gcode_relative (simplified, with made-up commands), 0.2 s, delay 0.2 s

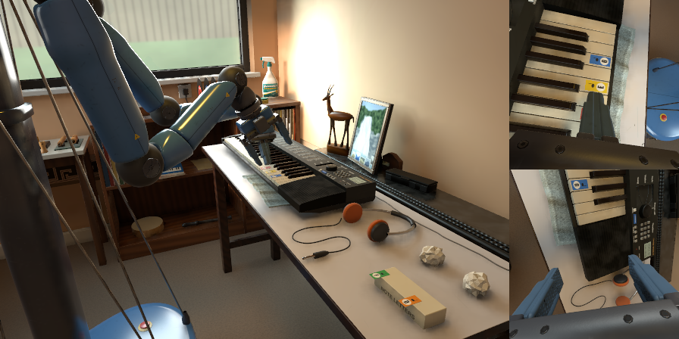R 517 -44 182, 46 -1 -89, 89 0 46, 94. L 580 164 80, 0 -57 -82, -100 0 0, 0. Base. Camera 160 -921 462, 30 89 -33, 94 -34 -5

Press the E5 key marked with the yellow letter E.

T2 G91 G1 X0.2 Y-7.2 Z-14.2
